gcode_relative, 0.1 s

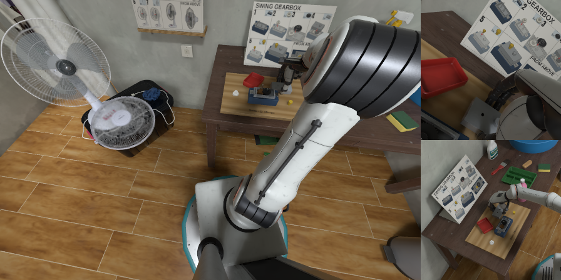R 590 -324 765, 0 0 -100, 95 -30 0, 55, tips 21 29 176, 34 105 178, 9 105 178, -14 60 80, -31 60 72. Camera 7 145 1307, 50 -8 -86, -15 -99 0

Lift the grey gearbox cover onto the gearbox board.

G91 G1 X0.0 Y0.5 Z1.8 A0.0 B0.0 C0.0 S58.5
M100 (thumb) -0.1 -1.9 0.1
